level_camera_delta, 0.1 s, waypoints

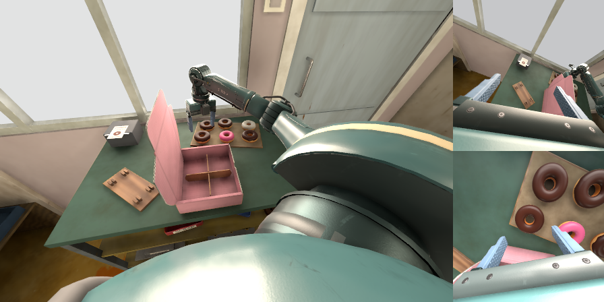R -108 380 557, -8 100 1, 84 7 54, 92. L -393 28 129, -16 55 82, 95 -16 29, 110. Base. Head -44 44. Camera 478, 0 69 72, 100 0 0

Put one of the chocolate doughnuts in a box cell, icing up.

R496506503499511497500 L500499500500500499500 B500500500 E501500
